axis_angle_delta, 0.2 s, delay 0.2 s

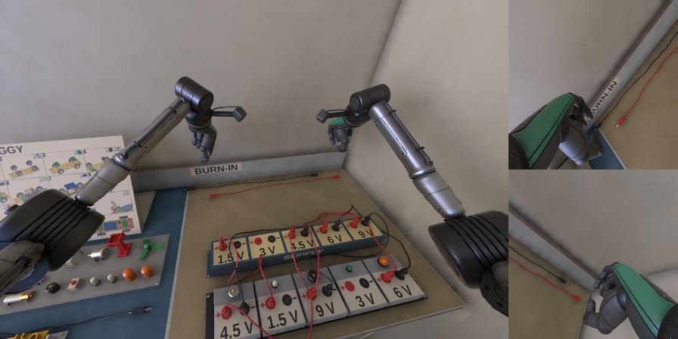R 684 -283 184, 1 -20 -98, 100 8 -1, 12, tips 17 28 106, 17 66 107, 7 44 74, -10 40 66, -21 39 59. L 617 148 185, -19 18 -97, -98 0 20, 12, tips 18 -28 107, 18 -66 108, 6 -43 74, -10 -40 66, -21 -39 59. Base. Head 0 31. Camera 144 0 511, 79 0 -62, 0 -100 0

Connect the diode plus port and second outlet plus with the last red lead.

right position: 0.0 0.0 -2.0; rotation: 0.07 -0.99 -0.08 0.6; gripper: 1.2; thumb: 0.0 0.0 0.0; index: 0.0 0.0 0.0; middle: 0.0 0.0 0.0; ring: 0.0 0.0 -0.1; little: 0.0 0.0 0.0
left position: -0.1 -0.1 -2.1; rotation: 0.03 -1.00 0.09 0.5; gripper: 1.2; thumb: 0.0 0.0 0.0; index: 0.0 0.0 0.0; middle: 0.0 0.0 0.0; ring: 0.0 0.0 0.0; little: 0.0 0.0 0.0
base: 0.0 0.0 0.0
